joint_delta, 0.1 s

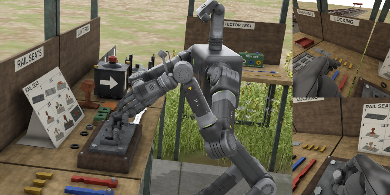R joints 67 -1 -86 93 14 -76 125, 461 215 114, 18 62 -77, 97 -25 3, 10, tips 16 28 124, 15 62 126, 6 45 63, -10 43 56, -22 41 51. L joints 23 54 30 120 69 -98 58, 417 403 320, 32 -56 -77, -87 -50 0, 96, tips 15 12 123, 21 -106 124, 4 -106 125, -13 -107 122, -28 -104 102. Torso joints 291. Base. Camera 574 1760 794, -14 -94 -31, -99 13 6

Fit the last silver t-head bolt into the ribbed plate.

R504512511478516535475501t501499500i500502500m500500500r500499500l501499501 B500500500
